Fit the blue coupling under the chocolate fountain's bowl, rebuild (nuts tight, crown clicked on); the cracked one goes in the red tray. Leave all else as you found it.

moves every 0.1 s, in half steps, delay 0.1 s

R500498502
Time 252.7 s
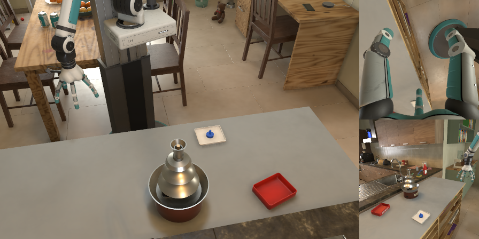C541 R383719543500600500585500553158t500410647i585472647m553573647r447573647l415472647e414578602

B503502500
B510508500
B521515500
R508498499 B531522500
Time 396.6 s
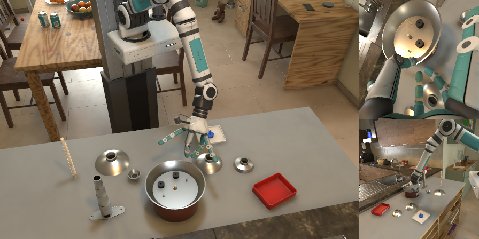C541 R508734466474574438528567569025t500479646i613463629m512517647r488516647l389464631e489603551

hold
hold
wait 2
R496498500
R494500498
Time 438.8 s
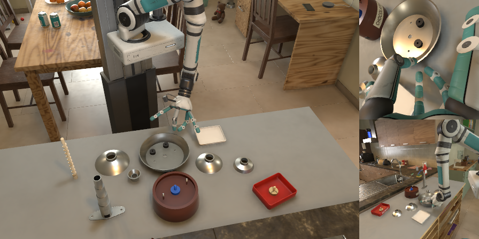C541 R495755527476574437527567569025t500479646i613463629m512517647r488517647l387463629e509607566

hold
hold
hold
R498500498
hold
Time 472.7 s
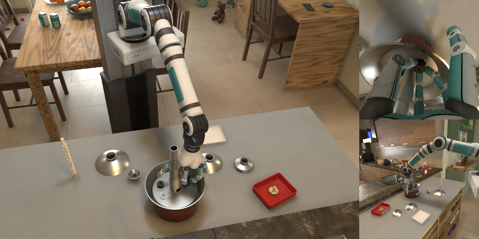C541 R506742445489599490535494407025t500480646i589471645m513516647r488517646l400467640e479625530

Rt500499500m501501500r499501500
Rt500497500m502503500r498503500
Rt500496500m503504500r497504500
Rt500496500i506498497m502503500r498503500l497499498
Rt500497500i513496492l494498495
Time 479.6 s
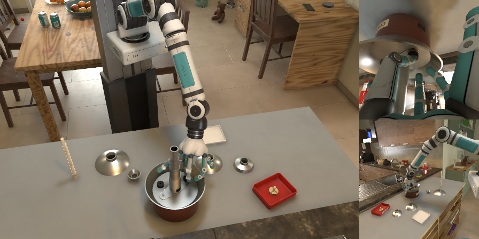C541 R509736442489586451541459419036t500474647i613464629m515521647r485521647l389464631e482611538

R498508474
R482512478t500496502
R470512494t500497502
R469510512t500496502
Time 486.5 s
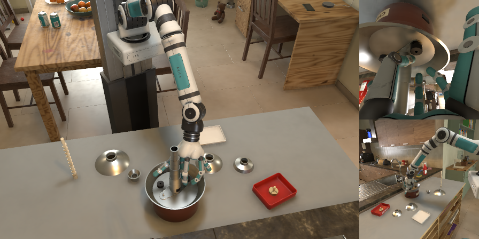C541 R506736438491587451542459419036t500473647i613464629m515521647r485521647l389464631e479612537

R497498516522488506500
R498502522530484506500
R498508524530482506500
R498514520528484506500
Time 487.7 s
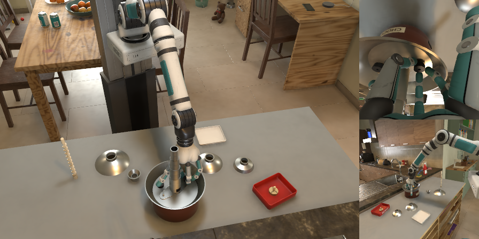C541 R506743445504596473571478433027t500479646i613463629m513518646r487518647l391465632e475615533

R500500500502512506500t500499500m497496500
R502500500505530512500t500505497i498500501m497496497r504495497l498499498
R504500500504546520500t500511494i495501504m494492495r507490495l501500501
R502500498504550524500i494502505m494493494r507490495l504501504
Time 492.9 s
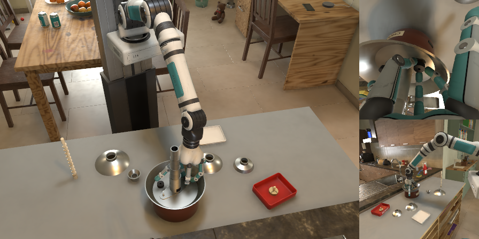C541 R506743445492597477559486420025t500480647i613463629m512517647r488517647l389464631e479619533

R500500502500502502500t500509495i499501501m495493496r505493496l499500499
Rt500517489i496502504m492489491r509488491l502501502
R498498502502504502500t500521487i493502506m489485489r511485489l505502504
R500498502501518508500m490486490l507502505
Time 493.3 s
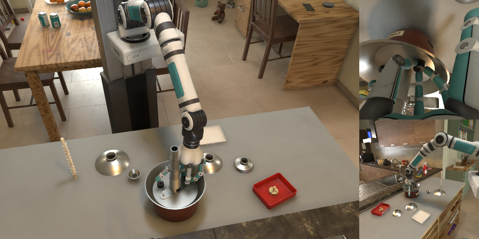C541 R506743445491597477558486420022t500481646i612464630m511515646r489515647l390465632e479619533

R502498500503538518500t500517490i494502505m492488492r509487491l507502505
R504498500502552526500i494502505m491487492l506502504
R506498500498556528500m491488492l506502504
R502498500496538520500t500508496i499500500m496495497r504494497l501500501
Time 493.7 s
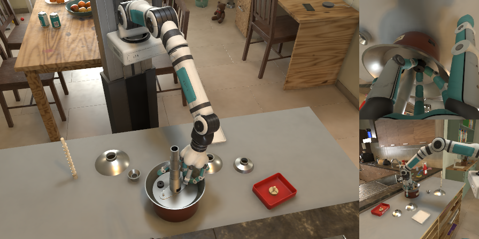C541 R506743445471594485533495406021t500482646i604466637m511514645r490515646l399467639e484627532

R500498502t500500499i503499497m500501500r500501500l497499498
Rt500500499m500501501
Rt500500499i504499497m500502501r499501500
R496498502501484492500m501501500
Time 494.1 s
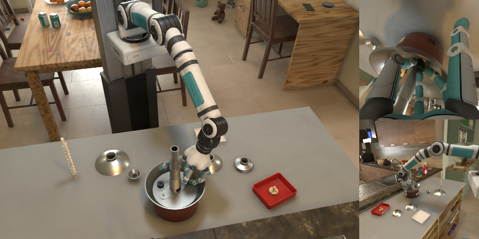C541 R507743445464592487523495403024t500480646i601467639m512515646r489517647l398467638e487634531

R494498504504462480500t500499500m501502500r499501500
R494494504502466480500t500497500i504499497m502503500r499502499
R494496502501484490500i504498497r499503499
R498498500500496498500t500499500m501501500r499502500
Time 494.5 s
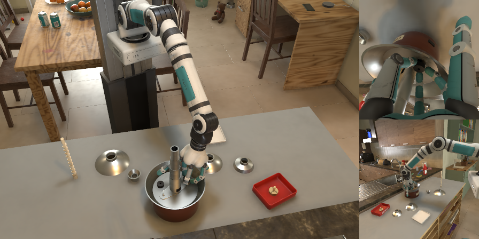C541 R506743445477596482541493409028t500478646i604467637m513518646r488519646l397467637e483626532

Rt500499500i503499497r499501500l497499498
Ri505499496m501501500r499500500l494498495
Rt500498501i505498495l493498494
R496498502500492496500t500501501i506498495m499500501r500498501l493498494
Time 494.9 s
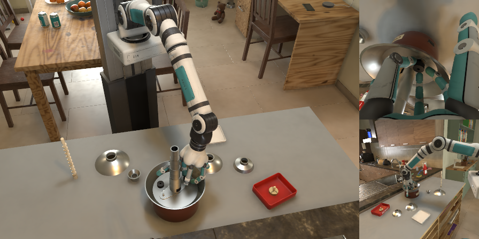C541 R507743445477596482541493409031t500477646i608465633m514519646r487520646l393465635e483625532

R494498504497470486500t500504501m498498501r502497501
R492498503496458480500t500505500r502496500
R492496503497474486500t500506500m497496500r503495500
R496498502500494496500m497495500r502497500
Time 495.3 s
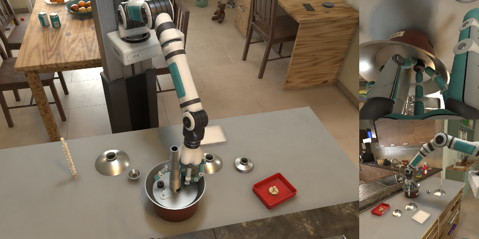C541 R506743445491597477558486420026t500480647i611464631m513518647r488517647l387464629e479619533

Rt500502499m498498499r501498499
R500500502500502502500t500510494i499500501m494492494r506492494l502500502
Rt500517489i496501503m491488491r510487491l505501505
R500498502502510504500t500520487i493502506m489485489r512485489l506502505
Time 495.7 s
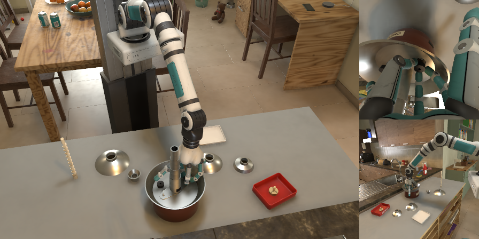C541 R506743445491597477558486420022t500482646i611464631m512516647r488516647l388464630e479619533

R502498500503530512500i494502505l506502505
R504498500502546522500i494502505l506502505
R506498500500554528500i494502505m488486490l506502505
R506498500496550526500t500513493i497501502m491491494r507490494l503501502
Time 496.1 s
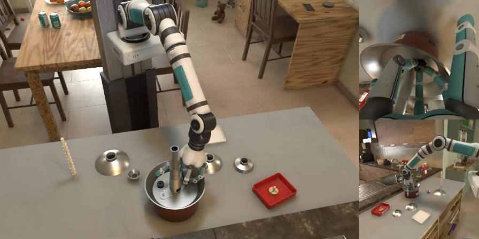C541 R506743445478596482543492410021t500483646i605466636m513515646r489515646l394466635e482625532

R502498502497528516500t500504499i502500499m498498500r502498499l499500499
Rt500500499i504499497m500502501r500501500l496499497
R496498502500500500500t500500499i504499497m501502501r500500499
R496500502500492496500t500500499i504498497m501502500r500500499l498499498
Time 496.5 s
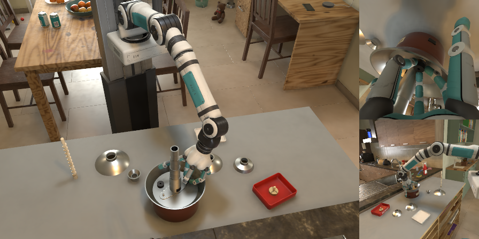C541 R507743445463592487523495403024t500481647i603467638m514515646r488517647l395466636e487634531

R494498502501472484500t500499499i502499498m501502500r500500499
R492496501502462478500t500497500m502504500r498502500
R494494502501474486500t500497500m501503500r499502499l499500499
R498498502i501500499m500501500r499502500l496499497
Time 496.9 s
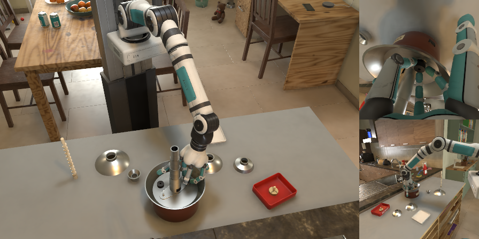C541 R506743445476595482540493409029t500479646i605466636m515518646r487518646l398467638e483626532

Rt500498500i504499497m500501500r499501500l493498495
Ri506498495
R496496502500494496500t500501501i507498494m498500501r500499501l492497492
R494496502499472486500t500503501m497498501r502497501
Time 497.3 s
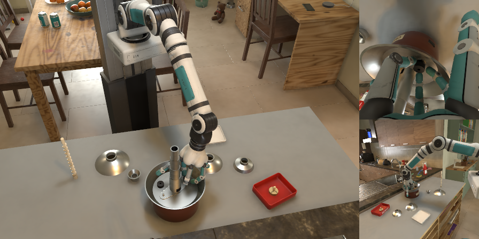C541 R506743445478596481542492410032t500476646i610464632m515519646r486519646l393465634e483625532

R494496502498458480500t500504500
R496498502497472486500t500505500m497496500r503495500
Rt500505500m497495500r503495500
R500500502502502500500t500503498m498497498r502496498
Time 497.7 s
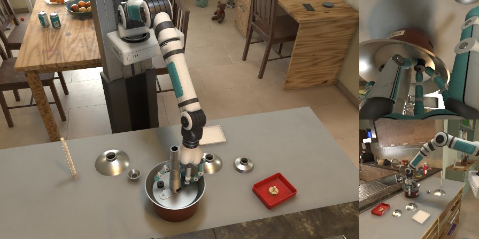C541 R506743445492597477559486421025t500481647i613463629m512517647r488517647l388463629e479618533

R500500502502504502500t500511493i497501503m494492494r507491494l501501502
Rt500518488i494502505m490487490r510486489l504501504
R500498502500510504500t500519488i492503507m490486490r511485489l506502505
R502496502501528512500l506502505
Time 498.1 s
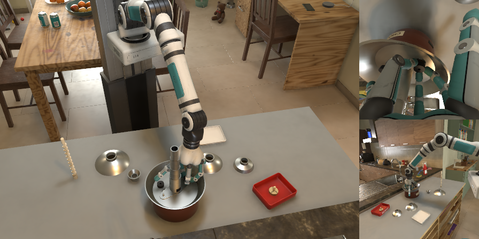C541 R506743445490597478557487419021t500482645i609465633m511515646r489515646l389464631e479619533

R504498500502546522500i494502505l506502505
R504498500500554528500i494502505m489487491l506502505
R504498502496550526500t500512493i497501502m492492495r505490494l503501502
R502498502497528516500t500503498i501500499m498499499r501498499l498499498
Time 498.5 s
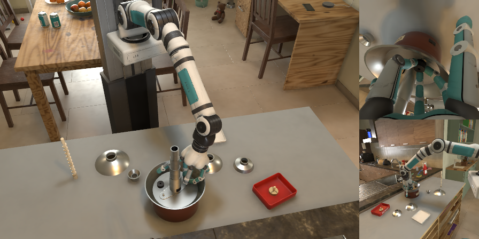C541 R506743445468594485530495405021t500482646i602467638m512514645r491516646l396466637e484629531

Rt500500499i504499497m500501501r499500501
Rm500502501r499501500l496499497
R496498504500494496500t500500499m500502500
R494498502503472484500m501502500r500500499
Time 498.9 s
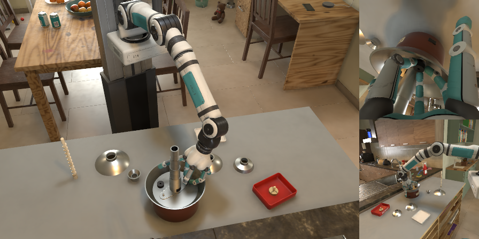C541 R507743445464592487523495403025t500480646i604467637m513515646r489518647l394465634e487634531

R494496502504460478500t500497500m502503500r499501499
R494496502501474486500r499502499
Rm501501500
Ri502499498m500501500r498502500l498499498
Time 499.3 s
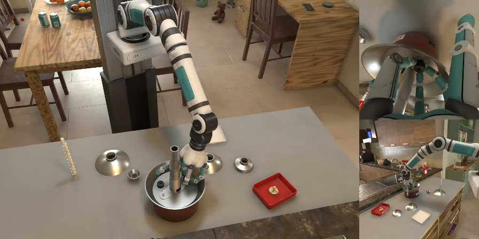C541 R506743445477596482542493409029t500477645i606466636m515518646r488519646l393465634e483626532

Rt500499501i504498497l496499497
R498496502498494496500t500500501i507497493m499500501r499498501l494498495
R494496504497472484500t500503501m497498501r501496501
R492496503496458478500t500504500r502496500l498499498
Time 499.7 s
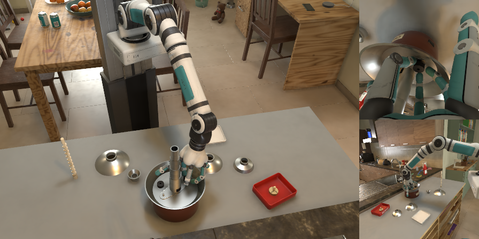C541 R507743445478596481543492410031t500477646i608465634m514519646r487520646l389464631e483625532

R494496502497472486500t500505500m497496500r503495500
R498498502t500505500m497495500r503495500
R500500502502502500500t500504498i499500501m497495497r502496498l501500501
Rt500509494i497501503m494492494r506493494l505502505
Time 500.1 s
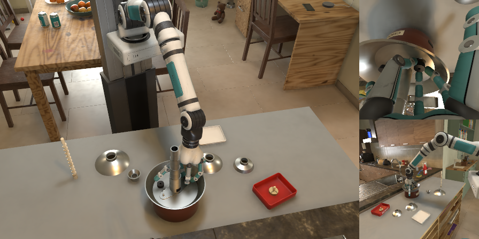C541 R506743445492597477559486420024t500480647i613463629m512516648r488516648l387463629e478618533

R500500502500502502500t500515490i494502505m491488491r509489491l506502505
R500498502500510506500t500516490i494502505r510488491l506502505
R502498500501530514500t500516491i494502505m491488492l506502505
R504498500502546522500i494502505m491487491r510487491l506502505
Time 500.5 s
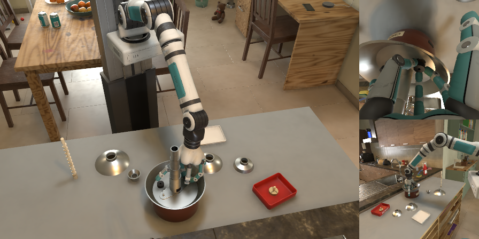C541 R506743445487597478554488416021t500482645i607465634m511516646r489515646l393465635e479619533

R504498500500554526500t500518489i494502504m489486490r509486490l506502505
R504498500498548526500t500513493i497501502m492492494r506490494l503501502
R502498502497528516500t500503498i502499498m497499499r500497499l498499498
Rt500500499i505499497m499503501r498500501l496499497
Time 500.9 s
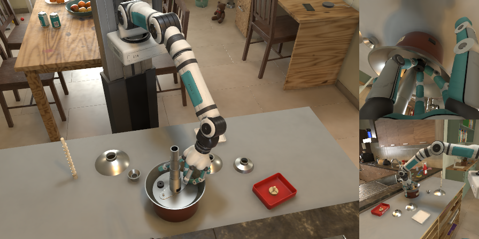C541 R507743445464592487524495403021t500481646i601467638m513512645r492516645l399467639e486633531

R498498504500500500500t500500499i504499497r498500500l496499497
R496500502502492496500t500500499m499503501r498500500l496499497
R494498502503472484500t500499500m500502500r498500499l497499497
R492496503502460478500t500497500m502503500r498501499l498499498
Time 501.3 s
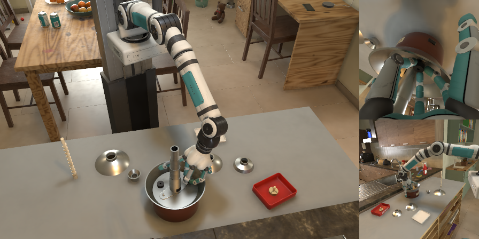C541 R507743445466593486527495404025t500479645i605466635m512515646r489518646l396466637e487633531

R492494503499474486500r498501499
R496498502500492494500t500499500r499501500
hold
Rt500500501i503499498m500501501r499501501l496499497
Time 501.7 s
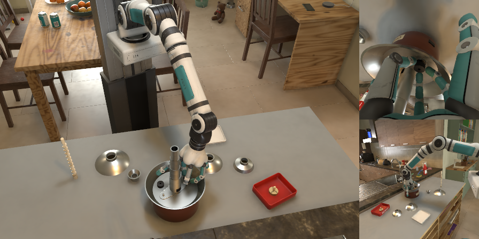C541 R506743445478596482542492409030t500477646i606465635m514518646r487519645l395466636e483625532

R498490502t500498501i505498496m501502501r498502501l494498495
R498466502t500497501i505498496m501503501l494498495
R498438502i504499497l496499496
R498414502r499501500
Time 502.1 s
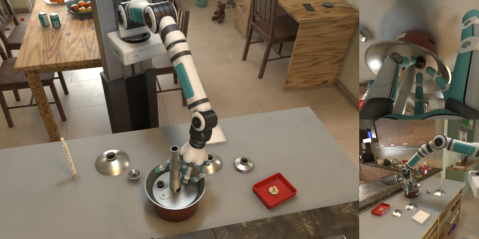C541 R506738445478596482542493409034t500475647i610464631m515520647r486520646l389464631e482623533

R498400502i501500499l498500498
R498394500
R498392500i500500499
R498392502
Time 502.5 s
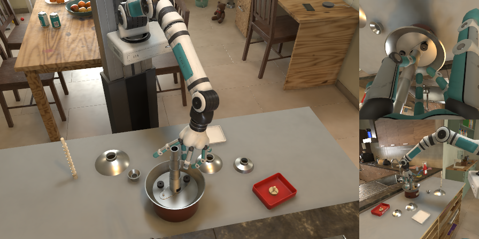C541 R506717445478596482542492409036t500474647i610464632m515521647r485521646l387464629e480611537

R498392502i502499498
R498394502i502499498
R490396499500504496500
R474406494501512488500i504499496
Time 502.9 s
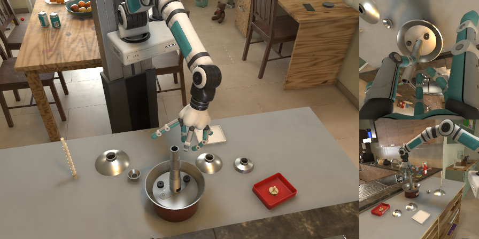C541 R506694445478596482541492409036t500474647i609464633m515521647r485521646l387464629e477602543

R457424491502518480500
R447452488502522474500
R443476485502524472500
R443490485504526474500
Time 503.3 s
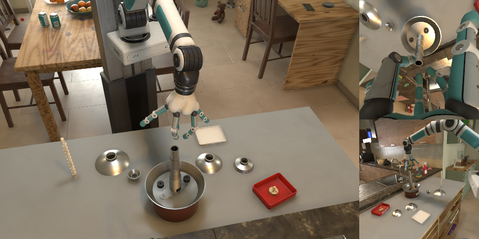C541 R498680443491598485526487404036t500474647i609465633m515521647r485521646l387464629e469595546

R445496488506526474500
R445510488506524472500
R447524488506522474500
R458546493506518480500
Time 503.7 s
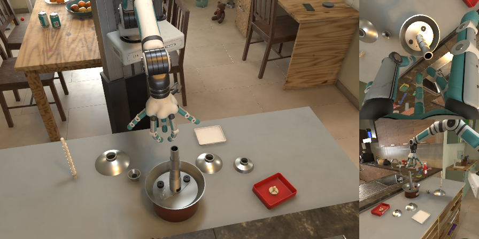C541 R486681440509599488505488401036t500474647i609465633m515521647r485521646l387464629e460593544

R472560496503512488500
R486564499502506494500
R496564502
R500564502
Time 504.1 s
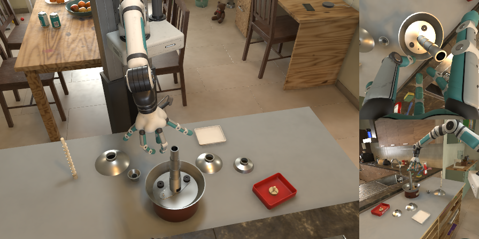C541 R481694439516598491497491400036t500474647i609465633m515521647r485521646l387464629e456597540

R500564502
R498562502
R498562504
R498562502
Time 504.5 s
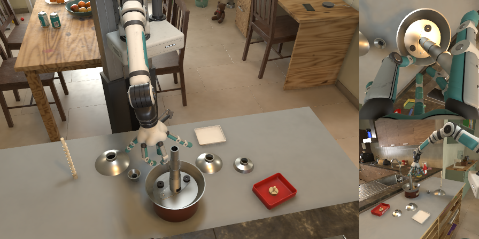C541 R481708439516598491497491400036t500474647i609465633m515521647r485521646l387464629e457602536

R500562502
R500564502
R500562502
R500562502
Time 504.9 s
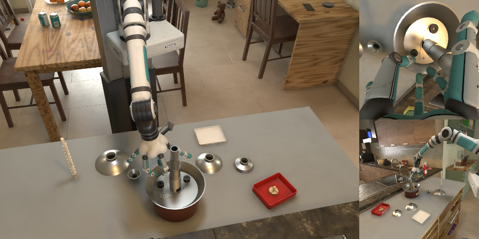C541 R481723439516598491497491400036t500474647i609465633m515521647r485521646l387464629e457608532

R500562502
R498558504
R498546504
R498524502
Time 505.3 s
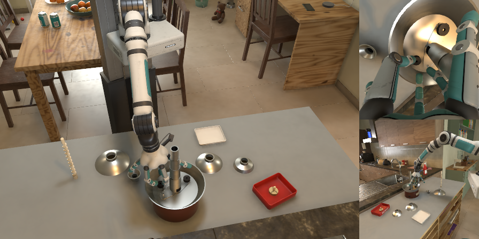C541 R481736439516598491497491400036t500474647i609465633m515521647r485521646l387464629e458615528

hold
hold
R500496502
hold
hold
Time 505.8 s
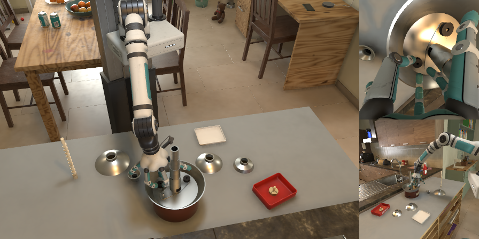C541 R481738439516598490497491400036t500474647i609465633m515521647r485521646l387464629e458617527

hold
R502498502
hold
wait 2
R498510502t500501499m499499499
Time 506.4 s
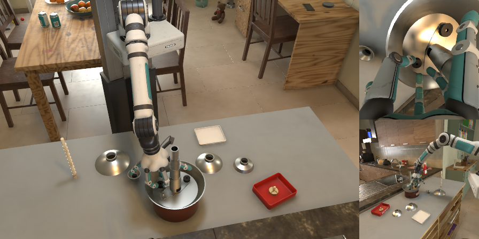C541 R482738439516598490497491400036t500474647i609465633m515521647r485521646l387464629e458617527

R496522502498502500500t500501500m499499500r500499500
R496526502
R496522502
R498512502
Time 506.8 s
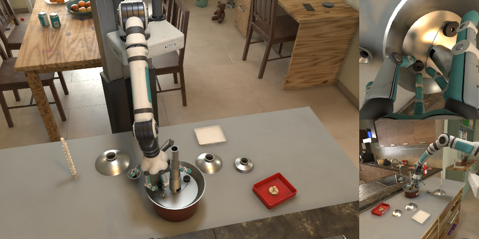C541 R481743439516598490496490401034t500475647i609465633m515520647r485521646l387464629e458619526

hold
hold
Rt500504500m498497500r502498500
Rt500505500m497495500r502497500
Rt500505500m497495500r503496500
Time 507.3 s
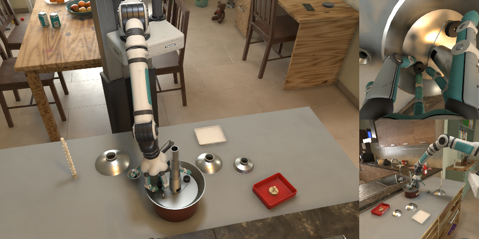C541 R481744439516598489496490401031t500477647i609465633m514519647r486520646l387464629e458621526

Rt500505500m497495499r503496500
Rr503496500
Rt500502498r500499499
Rt500505496i502499498m496495497r502497497l503501503
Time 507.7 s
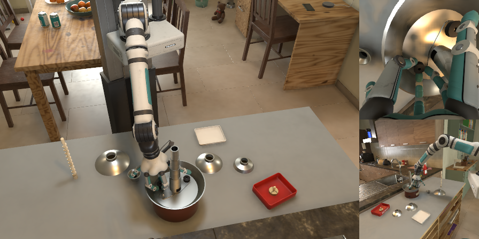C541 R481744439516598489496490401024t500481648i609465633m512516647r488516647l387464629e458621526

Rt500509495i499500501m495493496r503495496l506502505
Ri496501504r504495497
Ri494502504l506502505
R498498502i494502505l506502505
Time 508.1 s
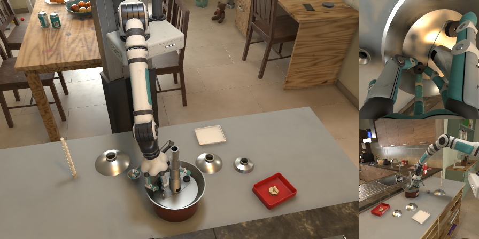C541 R481744439516598489496490401022t500481646i606465635m511516647r488516646l392465633e458621526

Ri494502504l506502505
Ri494502504l506502504
R500488502500498500500i497501502l507502504
R500470500500496500500l507502504
